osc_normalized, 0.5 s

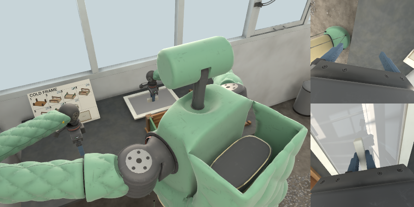R 853 -483 49, 0 0 -100, 94 -33 0, 20. L 566 245 323, 0 0 -100, 96 -28 0, 109. Base. Camera -295 489 1235, 58 -51 -63, -67 -74 -3

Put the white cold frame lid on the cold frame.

[-0.080, 0.020, 0.434, 0.000, 0.000, 0.000, 1.00, -0.002, 0.001, 0.001, 0.000, 0.000, 0.000, -0.98, 0.000, 0.000, 0.000]
